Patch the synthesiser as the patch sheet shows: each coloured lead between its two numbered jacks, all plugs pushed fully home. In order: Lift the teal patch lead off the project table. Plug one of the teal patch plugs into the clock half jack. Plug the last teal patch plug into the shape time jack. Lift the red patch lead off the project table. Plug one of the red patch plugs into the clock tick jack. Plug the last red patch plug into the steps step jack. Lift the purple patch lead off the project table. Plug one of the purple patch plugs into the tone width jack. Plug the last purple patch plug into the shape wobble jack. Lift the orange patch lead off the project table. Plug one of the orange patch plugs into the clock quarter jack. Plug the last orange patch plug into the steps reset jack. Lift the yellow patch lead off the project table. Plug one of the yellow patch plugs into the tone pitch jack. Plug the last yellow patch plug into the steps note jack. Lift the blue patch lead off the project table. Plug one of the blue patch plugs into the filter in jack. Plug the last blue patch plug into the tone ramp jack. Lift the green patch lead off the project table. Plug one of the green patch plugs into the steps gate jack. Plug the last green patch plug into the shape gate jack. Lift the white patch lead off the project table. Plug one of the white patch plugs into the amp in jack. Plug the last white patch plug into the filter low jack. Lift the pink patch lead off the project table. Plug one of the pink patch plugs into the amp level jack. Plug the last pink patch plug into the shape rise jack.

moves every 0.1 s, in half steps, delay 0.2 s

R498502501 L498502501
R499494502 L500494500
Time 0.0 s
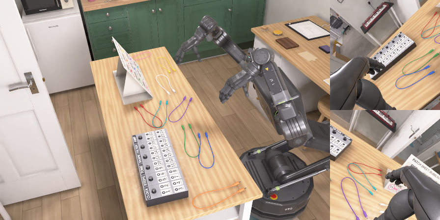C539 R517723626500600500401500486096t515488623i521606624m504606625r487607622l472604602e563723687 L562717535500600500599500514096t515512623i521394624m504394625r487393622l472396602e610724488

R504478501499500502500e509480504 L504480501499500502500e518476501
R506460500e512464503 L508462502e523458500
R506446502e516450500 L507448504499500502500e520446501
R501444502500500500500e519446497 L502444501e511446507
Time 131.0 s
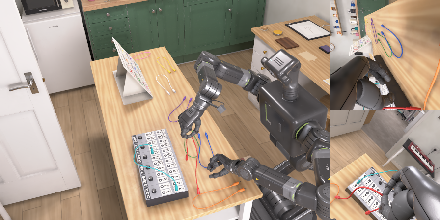C539 R510731488500600500412500453000t517540607i519551608m507545563r489543556l478542551e535699578 L532779480425567502497500400025t515473625i524434626m506433625r490460566l479461560e620730402

hold
hold
hold
hold
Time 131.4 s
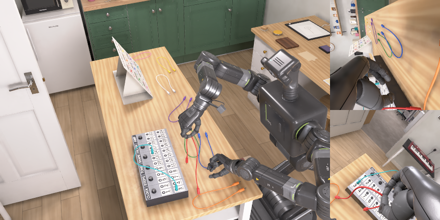C539 R510731488500600500412500453000t517540607i519551608m507545563r489543556l478542551e535699578 L532779480425567502497500400025t515473625i524434626m506433625r490460566l479461560e620730402

hold
hold
hold
hold
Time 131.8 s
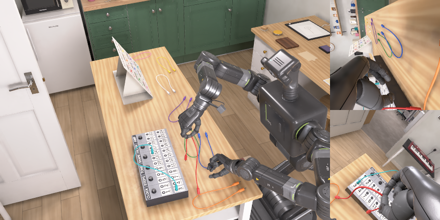C539 R510731488500600500412500453000t517540607i519551608m507545563r489543556l478542551e535699578 L532779480425567502497500400025t515473625i524434626m506433625r490460566l479461560e620730402

hold
hold
hold
hold
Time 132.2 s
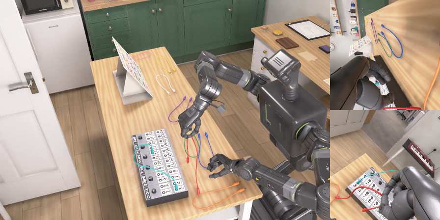C539 R510731488500600500412500453000t517540607i519551608m507545563r489543556l478542551e535699578 L532779480425567502497500400025t515473625i524434626m506433626r490460566l479461560e620730402

hold
hold
hold
hold
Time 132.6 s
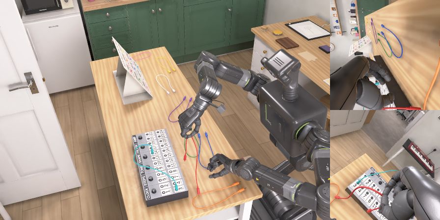C539 R510731488500600500412500453000t517540607i519551608m507545563r489543556l478542551e535699578 L532779480425567502497500400025t515473625i524434626m506433625r490460566l479461560e620730402

hold
hold
hold
hold
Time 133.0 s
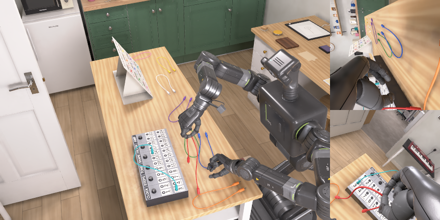C539 R510731488500600500412500453000t517540607i519551608m507545563r489543556l478542551e535699578 L532779480425567502497500400025t515473625i524434626m506433625r490460566l479461560e620730402

hold
hold
hold
hold
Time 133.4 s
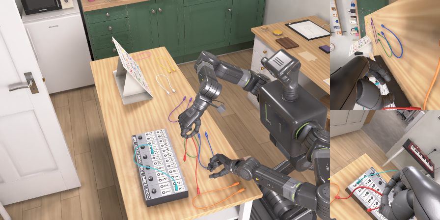C539 R510731488500600500412500453000t517540607i519551608m507545563r489543556l478542551e535699578 L532779480425567502497500400025t515473625i524434626m506433625r490460566l479461560e620730402

hold
hold
hold
hold
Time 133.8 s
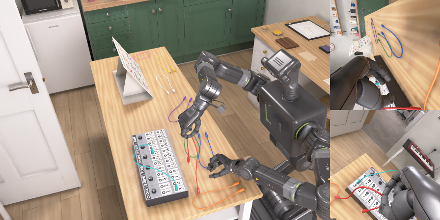C539 R510731488500600500412500453000t517540607i519551608m507545563r489543556l478542551e535699578 L532779480425567502497500400025t515473625i524434626m506433626r490460566l479461560e620730402

hold
hold
hold
hold
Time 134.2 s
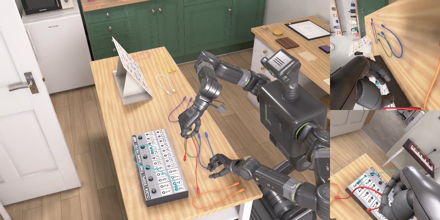C539 R510731488500600500412500453000t517540607i519551608m507545563r489543556l478542551e535699578 L532779480425567502497500400025t515473625i524434626m506433625r490460566l479461560e620730402

hold
hold
hold
hold
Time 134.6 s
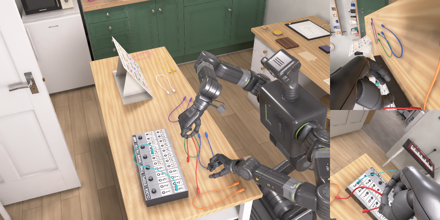C539 R510731488500600500412500453000t517540607i519551608m507545563r489543556l478542551e535699578 L532779480425567502497500400025t515473625i524434626m506433625r490460566l479461560e620730402

hold
hold
hold
hold
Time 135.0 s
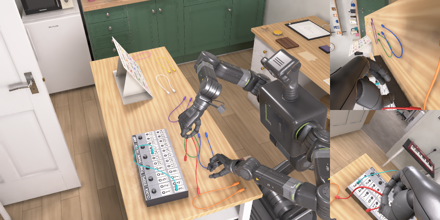C539 R510731488500600500412500453000t517540607i519551608m507545563r489543556l478542551e535699578 L532779480425567502497500400025t515473625i524434626m506433626r490460566l479461560e620730402

hold
hold
hold
hold
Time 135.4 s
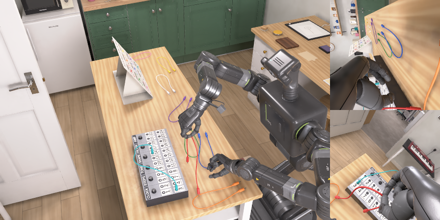C539 R510731488500600500412500453000t517540607i519551608m507545563r489543556l478542551e535699578 L532779480425567502497500400025t515473625i524434626m506433625r490460566l479461560e620730402

hold
hold
hold
hold
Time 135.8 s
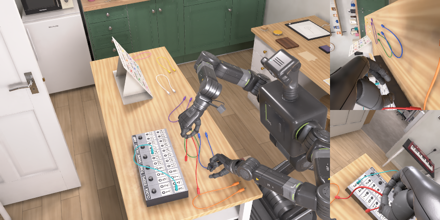C539 R510731488500600500412500453000t517540607i519551608m507545563r489543556l478542551e535699578 L532779480425567502497500400025t515473625i524434626m506433625r490460566l479461560e620730402

hold
hold
hold
hold
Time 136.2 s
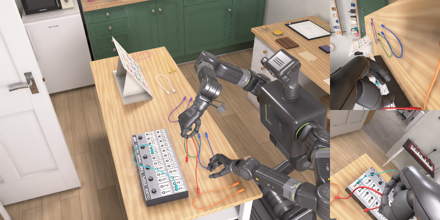C539 R510731488500600500412500453000t517540607i519551608m507545563r489543556l478542551e535699578 L532779480425567502497500400025t515473625i524434626m506433625r490460566l479461560e620730402

hold
hold
hold
hold
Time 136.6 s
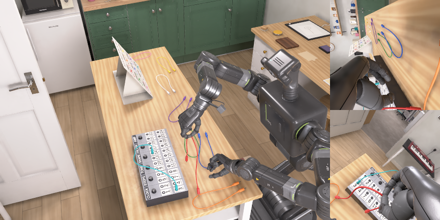C539 R510731488500600500412500453000t517540607i519551608m507545563r489543556l478542551e535699578 L532779480425567502497500400025t515473625i524434626m506433626r490460566l479461560e620730402

hold
hold
hold
hold
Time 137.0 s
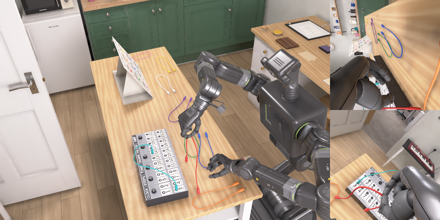C539 R510731488500600500412500453000t517540607i519551608m507545563r489543556l478542551e535699578 L532779480425567502497500400025t515473625i524434626m506433626r490460566l479461560e620730402

hold
hold
hold
hold
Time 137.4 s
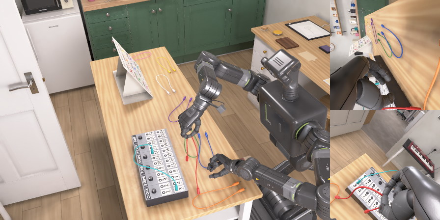C539 R510731488500600500412500453000t517540607i519551608m507545563r489543556l478542551e535699578 L532779480425567502497500400025t515473625i524434626m506433625r490460566l479461560e620730402

hold
hold
hold
hold
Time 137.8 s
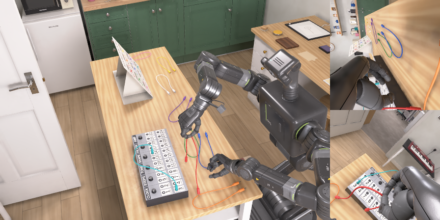C539 R510731488500600500412500453000t517540607i519551608m507545563r489543556l478542551e535699578 L532779480425567502497500400025t515473625i524434626m506433625r490460566l479461560e620730402

hold
hold
hold
L493508496492500498500
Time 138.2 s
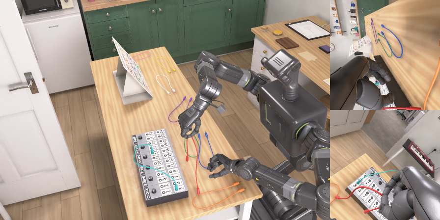C539 R510731488500600500412500453000t517540607i519551608m507545563r489543556l478542551e535699578 L532779480425567502497500400025t515473625i524434626m506433626r490460566l479461560e620730402

L484516491482500497500
L477524487473500494500
L471528485466500494500e453466523
L468530482464500493500e450468526
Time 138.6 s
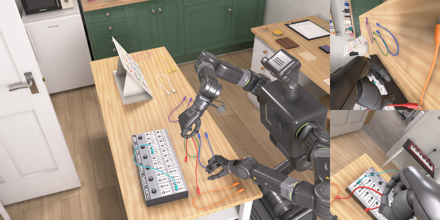C539 R510731487500600500412500453000t517540607i519551608m507545563r489543556l478542551e535699578 L530782478427568497497492400025t515473625i524434626m506433625r490460566l479461560e618729403

L470530482464498493500
L472528483470498495500
L473528485476500497500
L476526489486500498500
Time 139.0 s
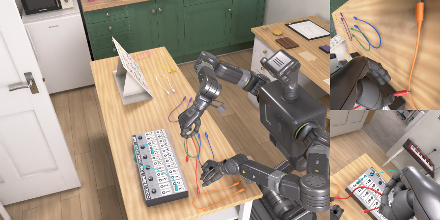C539 R510731488500600500412500453000t517540607i519551608m507545563r489543556l478542551e535700577 L523788472431569478496466406025t515473625i524434626m506433625r490460566l479461560e605722409

L479522494
L485518495
L490514497
L496508501
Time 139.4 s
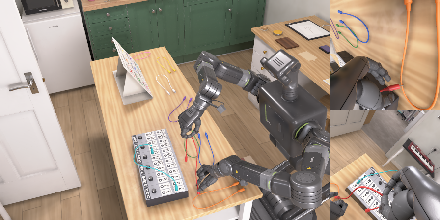C539 R510731488500600500412500453000t517540607i519551608m507545563r489543556l478542551e535700577 L518793470432568473496460408025t515473625i524434626m506433626r490460566l479461560e601723411

hold
hold
hold
hold
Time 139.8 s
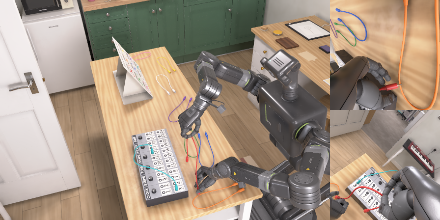C539 R510731488500600500412500453000t517540607i519551608m507545563r489543556l478542551e535700577 L517794469432568473496460408025t515473625i524434626m506433626r490460566l479461560e600724412

hold
hold
hold
hold
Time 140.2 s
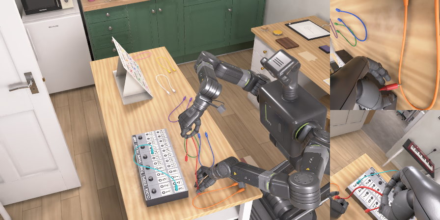C539 R510731488500600500412500453000t517540607i519551608m507545563r489543556l478542551e535700577 L517794469432568473496460408025t515473625i524434626m506433625r490460566l479461560e600724412

hold
hold
hold
hold
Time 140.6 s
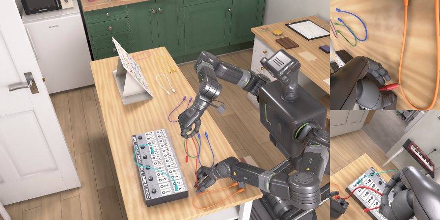C539 R510731488500600500412500453000t517540607i519551608m507545563r489543556l478542551e535700577 L517794469432568473496460408025t515473625i524434626m506433626r490460566l479461560e600724412

hold
hold
hold
hold
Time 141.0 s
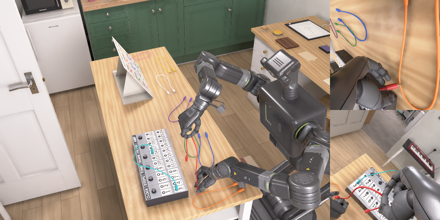C539 R510731488500600500412500453000t517540607i519551608m507545563r489543556l478542551e535700577 L517794469432568473496460408025t515473625i524434626m506433625r490460566l479461560e600724412

hold
hold
hold
hold
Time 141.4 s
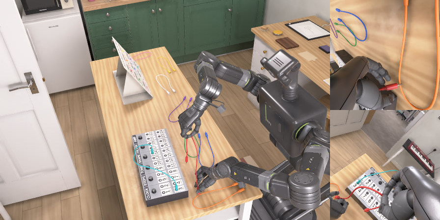C539 R510731488500600500412500453000t517540607i519551608m507545563r489543556l478542551e535700577 L517794469432568473496460408025t515473625i524434626m506433626r490460566l479461560e600724412

Lt500499500i500501500m500501500
Lt500494500i500505500m500505500
hold
Li500506500m500506500
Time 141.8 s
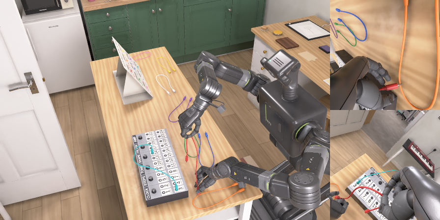C539 R510731488500600500412500453000t517540607i519551608m507545563r489543556l478542551e535700577 L517794469432568473496460408024t515473625i524434626m506434626r490460566l479461560e600724412

Lt500495500i500506500m500506500
Lt500495500i500506500m500506500
Li500506500m500506500
Lt500500499i500501500m500506500
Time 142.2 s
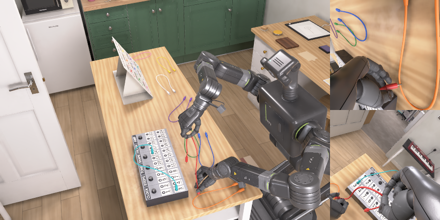C539 R510731488500600500412500453000t517540607i519551608m507545563r489543556l478542551e535700577 L517794469432568473496460408009t515466625i524442626m506442626r490460566l479461560e600724412

Lt500500499m500506499
Lt500497499i499504499m500501499
Lt500491498i499507498m500502498r500500499l500500499
Lt501486497i498509498m500503498r500500497l501500497
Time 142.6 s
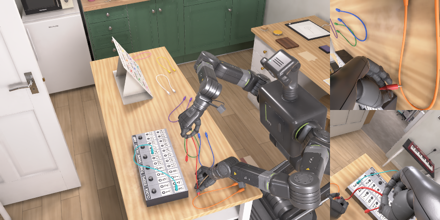C539 R510731488500600500412500453000t517540607i519551608m507545563r489543556l478542551e535700577 L517794469432568473496460408007t515467624i524443626m506447626r490460566l479461560e600724412

Li498508497
Lr500500497
Lt502488496i498509497m499504498r500500497l501500497
hold
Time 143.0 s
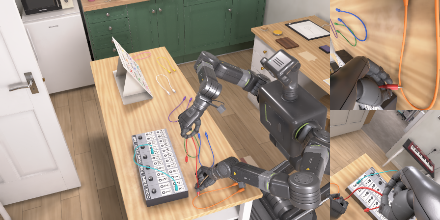C539 R510731488500600500412500453000t517540607i519551608m507545563r489543556l478542551e535700577 L517794469432568473496460408003t514463625i524443626m507448625r490460563l479461557e600724412

Lr500500497
Lr500499497l500500498
Ll500500498
R501490502499500504500 L501488504506498500500t502489496r500499497l500499498
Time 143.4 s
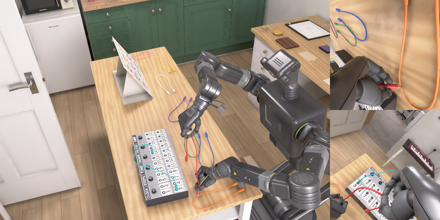C539 R510731488500600500412500453000t517540607i519551608m507545563r489543556l478542551e535700577 L517794469432568473496460408001t514462624i525443627m506449624r490460560l479461555e600724412

R499474502496500507500 L500468506515494500500t502488496i497510496
R498456499495500511500 L499446510523490499500m500503499r500499498l500499499e522488490
R494442500493500515500 L498432514530486499500l500499499e524490489
R489428503490500518500 L492420519536486499500i498511496r500499499e522492490
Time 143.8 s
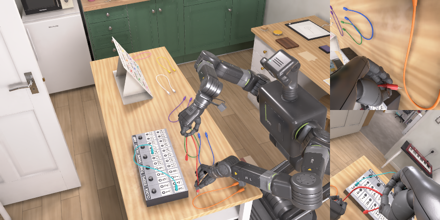C539 R510727487497600498412497453000t517540607i519551608m507545563r489543556l478542551e536699578 L517789470432570476498467406001t514462624i524443627m506450624r490459557l479460552e601724411

R483418507490500518500 L487412521538484499500t503487496r499499499l500499499e517494493
R475418507491500516500 L478414523536484499500e504494499
R467422505491500516500 L469420520536486499500m500503498r500499499e498498501
R449446497493500515500 L451444510530488499500t503486495i497512496m500504498
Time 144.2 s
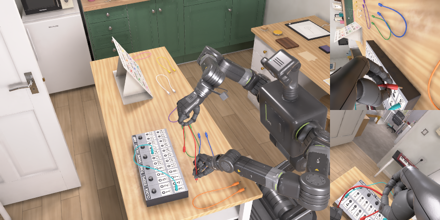C539 R506712487485599492413483453000t517540607i519551608m507545563r489543556l478542551e539694579 L515772474435575488509492401000t514462624i525443626m506450624r490458556l478459551e606722409

R423468487494500513500 L426468496523490499500r500499500
R406492479495500509500 L409488489519492500500
R401502476495500509500e496522446 L403498483516494501500
R403504474495500509500e500522437 L405502483515494500500e441534534
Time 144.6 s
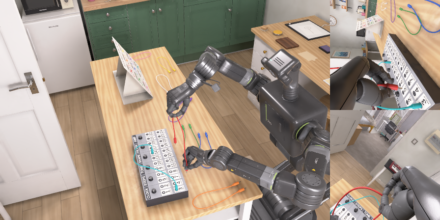C539 R493701485476596487415473454000t517540607i519551608m507545563r489543556l478542551e541692575 L503762475436577498517511402000t514461624i526443627m506451624r490457556l478458551e602724411

R405506475495500509500e504528426 L409504484515492500500e442534539
R422518482495500509500e500530437 L424514487512494502500e451536537
R449538490 L450536491508496502500e465540525
R474550496 L474548496504498501500e483536514
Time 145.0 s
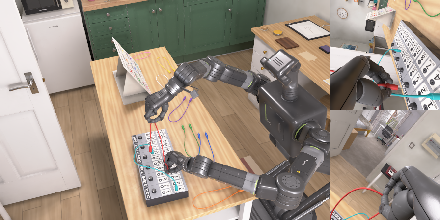C539 R470703478471595485417467455000t517540607i519551608m507545563r489543556l478542551e541699559 L481763470437577504522523405000t514461624i526443627m506451624r490457556l478458551e587734419

R491552501 L491552501e492530506
R501544502 L499544504499498502500
R505536504 L503536503
R503520503 L502518501
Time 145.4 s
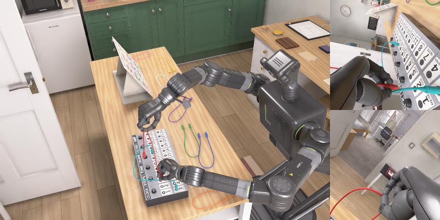C539 R467711477470594484417466455000t517540607i519551608m507545563r489543556l478542551e538703560 L477772470436577505523525406000t514461624i526443627m506451624r490457556l478458551e585739420

R503510503 L504510501
hold
hold
hold
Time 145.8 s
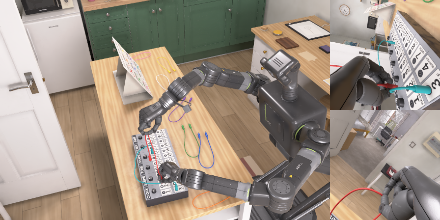C539 R467715477470594484417466455000t517540607i519551608m507545563r489543556l478542551e536705563 L477775470436577505523525406000t514461624i526443627m506451624r490457556l478458551e585742420

hold
hold
hold
L501500502
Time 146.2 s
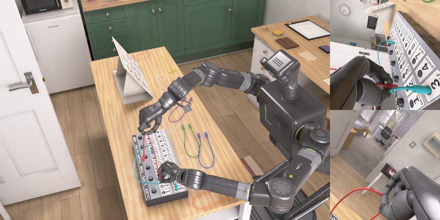C539 R467715477470594484417466455000t517540607i519551608m507545563r489543556l478542551e536705563 L477775470436577505523525406000t514461624i526443627m506451624r490457556l478458551e585742420

hold
hold
hold
hold
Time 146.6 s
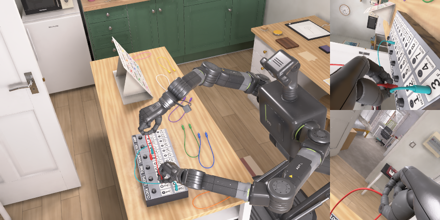C539 R467715477470594484417466455000t517540607i519551608m507545563r489543556l478542551e536705563 L477775470436577505523525406000t514461624i526443627m506451624r490457556l478458551e585742420

hold
hold
hold
hold
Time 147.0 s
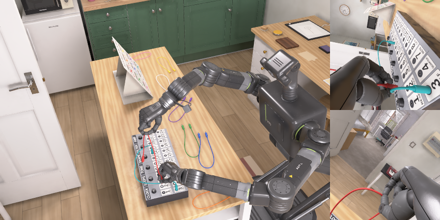C539 R467715477470594484417466455000t517540607i519551608m507545563r489543556l478542551e536705563 L477775470436577505523525406000t514461624i526443627m506451624r490457556l478458551e585742420

hold
hold
hold
hold
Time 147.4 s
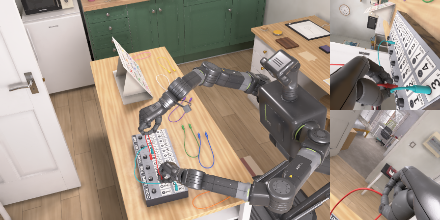C539 R467715477470594484417466455000t517540607i519551608m507545563r489543556l478542551e536705563 L477775470436577505523525406000t514461624i526443627m506451624r490457556l478458551e585742420

hold
R501504502 L501502502502500501500
R501508502 L499504502507500498500
R501512502 L500506500509500497500
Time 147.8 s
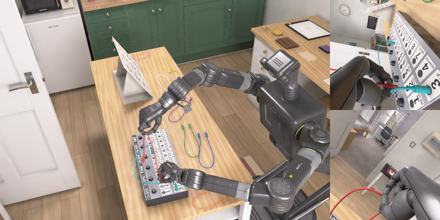C539 R467715477470594484417466455000t517540607i519551608m507545563r489543556l478542551e536705563 L477775470436576505523526406000t514461624i526443627m506451624r490457556l478458551e585742420

R501514504 L500508500509500497500
R501514504 L500508500509500499500
R501512502 L499508502507500498500
R503512503 L501510502505500497500
